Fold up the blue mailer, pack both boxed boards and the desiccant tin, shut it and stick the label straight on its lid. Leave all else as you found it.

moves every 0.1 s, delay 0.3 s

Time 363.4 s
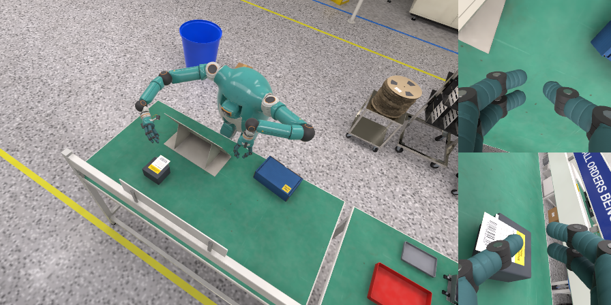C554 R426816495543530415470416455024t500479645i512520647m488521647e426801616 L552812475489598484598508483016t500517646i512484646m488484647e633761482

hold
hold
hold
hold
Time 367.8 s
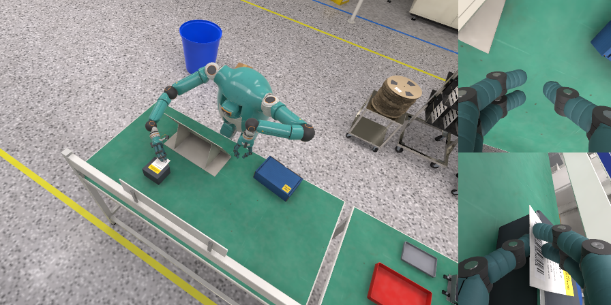C554 R436841481542527414472413459000t500494644i512506645m488513646e435818602 L552812475489598485598508483016t500517646i512484646m488484647e633761482

R498496499t500509496m500492497
R498496499t500508496i500493497m500494498e498494499
Rt500509495i500492496
Rt500508496m500498499
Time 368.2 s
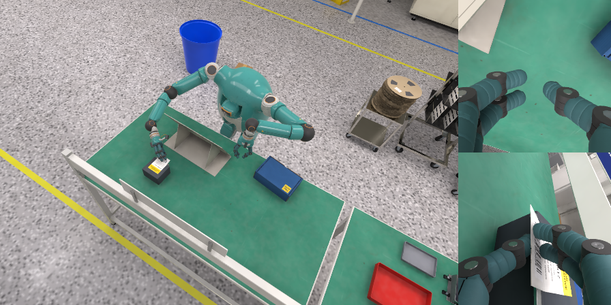C554 R436840481543527414472413459000t500494644i512506646m488511646e434818602 L552812475489598485598508483016t500517646i512484646m488484647e633761482

Rt500509496m500497499
Ri500491496
R499499500m500496499
R501493502t500510495
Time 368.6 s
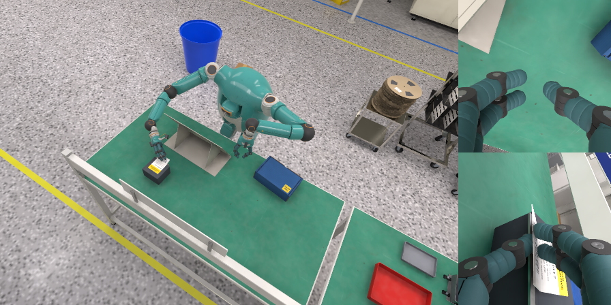C554 R436839481543527414472413459000t500494644i512506646m488509645e434816602 L552812475489598484598508483016t500517646i512484646m488484647e633761482

R501484505
R498472507502500499500
R494461506504500498500t500506498i500493497m500497499
R492456505505500497500e489467503
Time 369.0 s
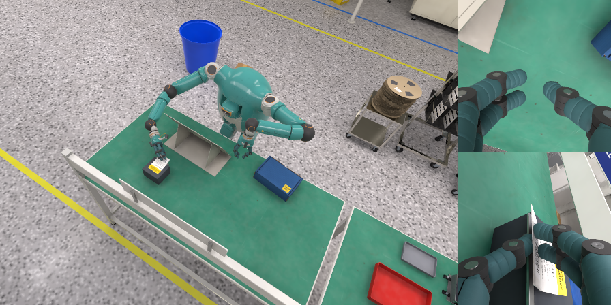C554 R436837481542527414472413459000t500495644i512506645m488510646e433815604 L552812475489598485598508483016t500517646i512484646m488484647e633761482

R491455505505500496500e491466501
R492451503506500496500t500506497e493465498
R493446501507500496500e496463494
R494443499507500496500e499462489
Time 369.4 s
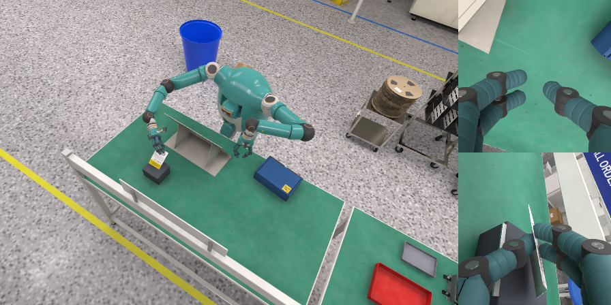C554 R434820484543531415469417454000t500495645i512506646m488510646e428802606 L552812475489598484598508483016t500517646i512484646m488484647e633761482

R494440497507500496500e502461486
R495441497507500496500e505462482
R495441497507500495500e509462479
R496438497507500495500
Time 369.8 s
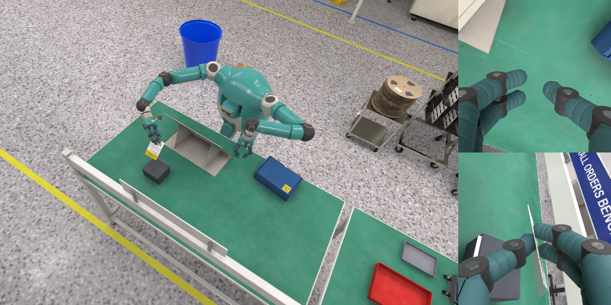C554 R431796485545536418464424447000t500495644i512506646m488511646e427785601 L552812475489598484598508483016t500517646i512484646m488484647e633761482

R496445497507500496500
R498466498505500498500
hold
R499500500
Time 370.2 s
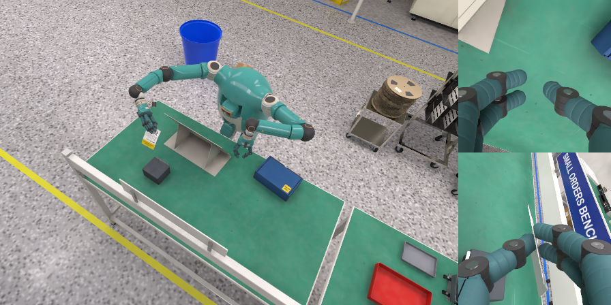C554 R429770484549540423458433439000t500495644i512506646m488511646e433768591 L552812475489598484598508483016t500517646i512484646m488484647e633761482

R499500500499500500500
hold
B498503506
R500500500 B495509515
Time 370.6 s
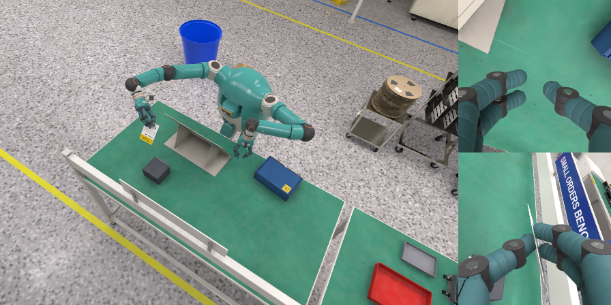C554 R429764484549542424458435437000t500495644i512506646m488511646e434766589 L552812475489598485598508483016t500517646i512484646m488484647e633761482

B491515526
B487521536
B484525544
B481529551
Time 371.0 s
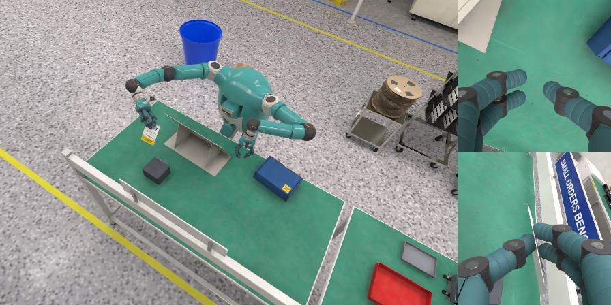C554 R434764480552542425459435436000t500495644i512506646m488511646e439766583 L557812475490598484599508485016t500517646i512484646m488484647e642761485

B479531556
B478533558
B478533560
B478533559
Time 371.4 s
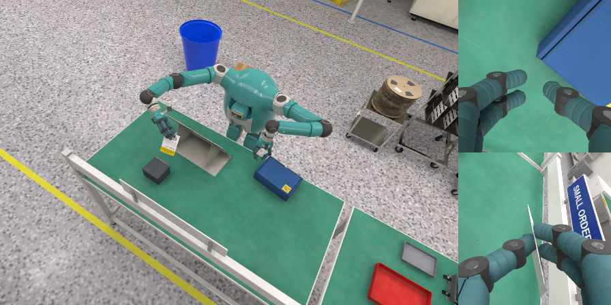C554 R466764462562542433469435431000t500495644i512506646m488511646e457766564 L589812475492598483600508500016t500517646i512484646m488484647e672761498

B479531556
B481528551
B484525545
B487521536
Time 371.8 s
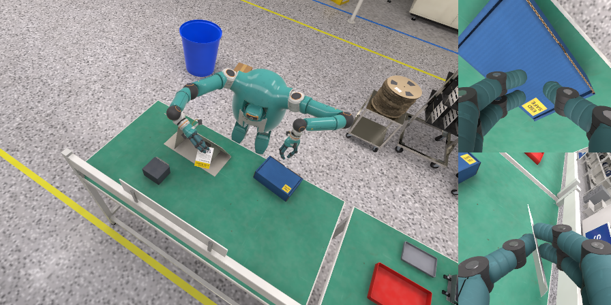C554 R511764446573542446482435426000t500495644i512506646m488511646e482766545 L629812481495598482598508518016t500517646i512484646m488484647e706761519

B491515526
B495509516
hold
hold
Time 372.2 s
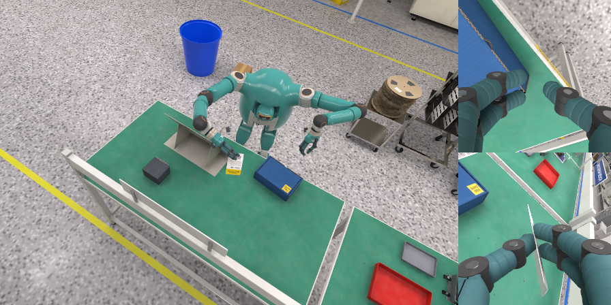C554 R543764441579542455492435425000t500495644i512506646m488511646e500766536 L656812490497598481595509530016t500517646i512484646m488484647e725761535

hold
hold
hold
R512506505500504500500 L499501491501500500500
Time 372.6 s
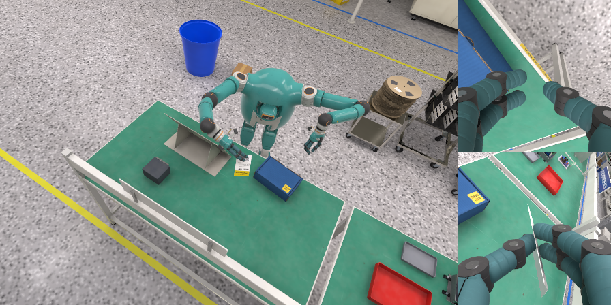C554 R546764440580542456493435424000t500495644i512506646m488511646e501766535 L659812491498598481595508532016t500517646i512484646m488484647e727761536

R523513509501508499500 L497502480502500500500
R526516512501510498500 L495502477502500500500
R531517514500511498500i500492496m500498499 L495502473502500500500
R540522519501514498500e483492517 L495502466503500499500
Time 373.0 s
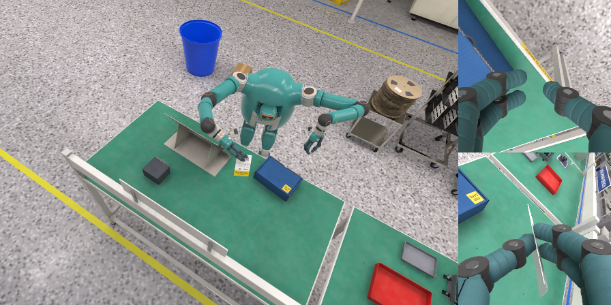C554 R550766441578542453490435425000t500495644i512506646m488511646e496768539 L658812489498598482594508532016t500517646i512484646m488484647e725762533

R541521519501513497500m500497499e490483514 L496502466503499499500
R533516515500510497500 L496502473502500500500
R525513511500508498500 L496502480501500500500
R523512511501508499500 L497502482501500500500
